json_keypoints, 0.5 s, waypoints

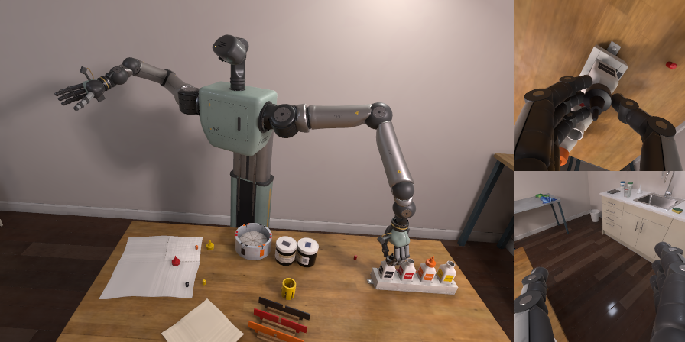R 436 -558 609, 92 -22 -34, -22 -97 3, 126, tips 0 -75 145, 23 74 147, 0 74 147, -23 74 147. L 116 754 142, 3 5 -100, -64 -76 -6, 30, tips 0 22 145, 23 -17 146, 0 -25 147, -23 -18 146. Base. Camera 1171 663 1007, -78 -39 -49, -46 88 5
{"right": {"points": [325.9, -531.4, 649.2, 452.0, -486.3, 606.8, 419.8, -628.8, 611.1], "thumb": [0.0, -75.3, 145.1], "index": [23.0, 73.6, 146.7], "middle": [0.0, 73.6, 146.7], "ring": [-23.0, 73.6, 146.7]}, "left": {"points": [112.5, 748.2, 261.8, 99.6, 735.4, 140.6, 131.7, 773.5, 143.4], "thumb": [0.0, 22.4, 144.8], "index": [23.0, -17.3, 146.1], "middle": [0.0, -25.1, 147.4], "ring": [-23.0, -17.9, 146.2]}, "base": [0.0, 0.0, 0.000]}

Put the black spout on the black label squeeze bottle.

{"right": {"points": [326.0, -531.4, 649.5, 452.1, -486.3, 607.0, 419.8, -628.7, 611.1]}, "left": {"points": [108.5, 755.0, 260.9, 97.5, 756.3, 140.2, 132.6, 757.0, 142.1], "thumb": [0.0, 19.9, 144.3], "index": [23.0, -18.3, 146.1], "middle": [0.0, -17.6, 145.4], "ring": [-23.0, -18.9, 146.2]}}
